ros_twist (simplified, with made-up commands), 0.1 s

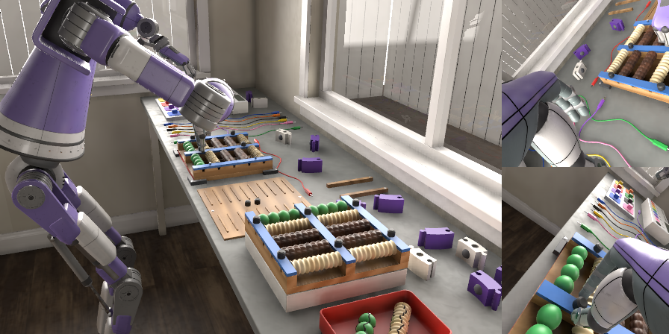R 357 64 59, 0 0 -100, 1 100 0, 7, tips 15 30 124, 16 59 126, 6 45 62, -11 43 56. L 350 358 196, 0 0 -100, -86 51 0, 61, tips 15 -9 124, 21 -85 125, 4 -85 125, -12 -85 122. Base. Camera 41 -1385 611, 29 87 -39, 95 -32 -1

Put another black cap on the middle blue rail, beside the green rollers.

right_twist: {linear: {x: 0.000, y: 0.000, z: 0.000}, angular: {x: 0.00, y: 0.00, z: 0.00}}
right_gripper: {position: 0.009}
right_thumb: {thumb_x: -0.001, thumb_y: -0.015, thumb_z: 0.002}
right_index: {index_x: -0.009, index_y: 0.005, index_z: -0.001}
right_middle: {middle_x: 0.000, middle_y: 0.000, middle_z: 0.000}
right_ring: {ring_x: 0.000, ring_y: 0.000, ring_z: 0.000}
left_twist: {linear: {x: 0.000, y: 0.000, z: 0.000}, angular: {x: 0.00, y: 0.00, z: 0.00}}
left_gripper: {position: 0.061}
left_thumb: {thumb_x: 0.000, thumb_y: 0.000, thumb_z: 0.000}
left_index: {index_x: 0.000, index_y: 0.000, index_z: 0.000}
left_middle: {middle_x: 0.000, middle_y: 0.000, middle_z: 0.000}
left_ring: {ring_x: 0.000, ring_y: 0.000, ring_z: 0.000}
cmd_vel: {linear: {x: 0.000, y: 0.000}, angular: {z: 0.00}}
